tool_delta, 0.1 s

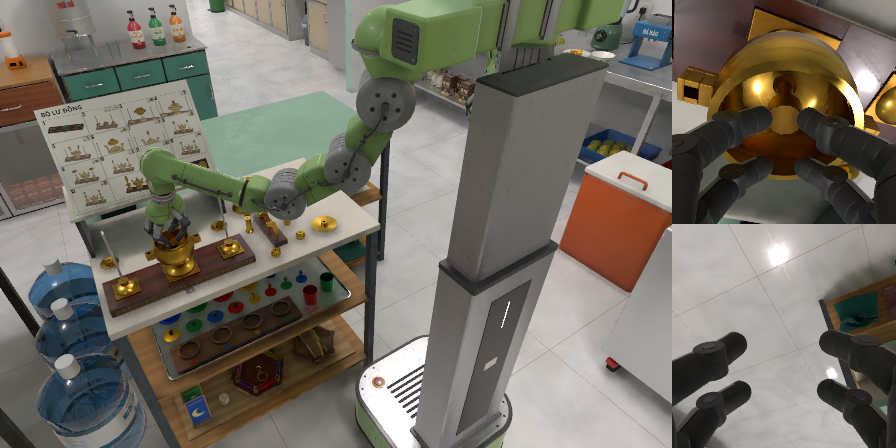R 488 667 1460, -3 97 24, -99 0 -13, 45, tips 18 -31 147, 18 31 147, -18 30 147, -18 -31 147. L -475 756 947, -20 97 16, -65 0 -76, 15, tips 18 16 147, 18 -16 147, -18 -15 146, -18 16 147. Base. Camera 901, -2 61 79, 100 3 0

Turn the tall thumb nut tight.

R500500500500500500501t500500500i500500500m500500500r500500500 L499504500487496451501t500501500i500500500m500500500r500500500 B500500500
